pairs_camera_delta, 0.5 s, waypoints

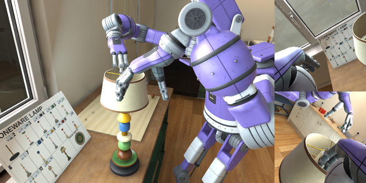R -62 -81 816, 3 96 27, 24 25 -94, 39, tips 15 20 124, 24 74 125, 6 74 125, -10 40 65. L 17 9 532, -3 90 44, 100 7 -7, 96, tips 15 12 123, 21 -106 124, 4 -106 125, -13 -107 122. Base. Camera 722, 3 -90 -44

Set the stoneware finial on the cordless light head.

R: position x=+3 y=-68 z=-29 grip=+1 thumb thumb_x=+0 thumb_y=+0 thumb_z=+0 index index_x=+0 index_y=+0 index_z=+0 middle middle_x=+0 middle_y=+0 middle_z=-1 ring ring_x=+0 ring_y=+0 ring_z=+0
